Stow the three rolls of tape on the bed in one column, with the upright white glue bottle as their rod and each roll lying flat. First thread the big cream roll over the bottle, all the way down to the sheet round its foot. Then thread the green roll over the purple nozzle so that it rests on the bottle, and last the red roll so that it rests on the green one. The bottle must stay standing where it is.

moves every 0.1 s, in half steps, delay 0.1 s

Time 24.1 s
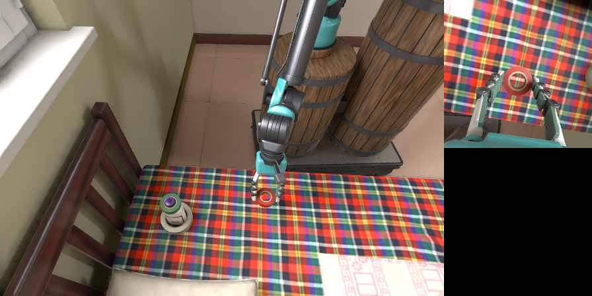C554 R528681340498595468400500507061

R408438488498512501500
R408440488499512503500
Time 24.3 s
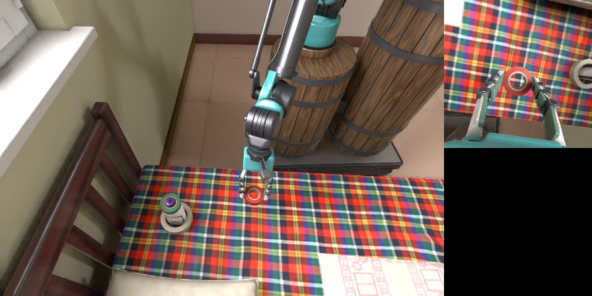C554 R518674339497595469401501512061

R404442489499512503500
R402446489499512503500
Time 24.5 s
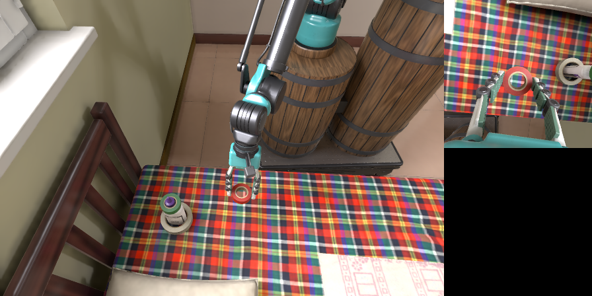C554 R508668337496595469401501516061

R402450489498512501500
R401454488498512501500
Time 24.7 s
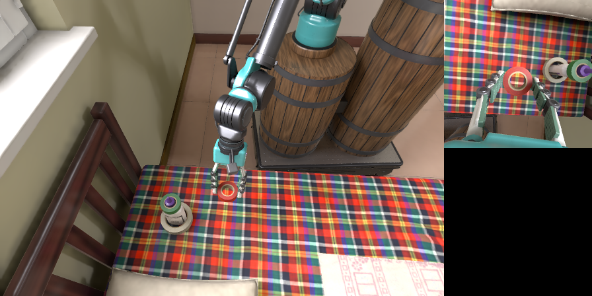C554 R496662336494595469402500520061

R395464488499510503500
R393474488499510503500
